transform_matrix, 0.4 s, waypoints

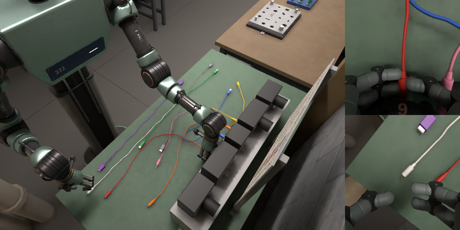R 331 -280 87, 0 0 -100, 64 76 0, 21, tips 0 -20 130, 12 18 130, -12 19 131. L 606 193 29, 4 -3 -100, -1 100 -3, 4, tips 0 12 128, 12 -9 130, -12 -10 130. Base. Camera 786 -222 954, -39 41 -82, 74 67 -2
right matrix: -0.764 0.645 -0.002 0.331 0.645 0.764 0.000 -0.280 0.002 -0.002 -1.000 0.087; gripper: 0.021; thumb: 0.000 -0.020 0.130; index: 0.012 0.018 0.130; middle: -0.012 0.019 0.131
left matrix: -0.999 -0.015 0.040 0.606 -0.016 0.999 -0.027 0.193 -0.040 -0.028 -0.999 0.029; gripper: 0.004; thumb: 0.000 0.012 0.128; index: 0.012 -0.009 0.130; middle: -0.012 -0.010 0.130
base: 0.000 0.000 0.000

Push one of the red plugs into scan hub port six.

right matrix: -0.765 0.645 -0.003 0.331 0.645 0.765 -0.001 -0.280 0.001 -0.003 -1.000 0.087; index: 0.012 0.019 0.130
left matrix: -0.999 -0.014 0.040 0.606 -0.015 1.000 -0.028 0.193 -0.040 -0.028 -0.999 0.030; gripper: 0.013; thumb: 0.000 0.017 0.129; index: 0.012 -0.016 0.130; middle: -0.012 -0.016 0.131
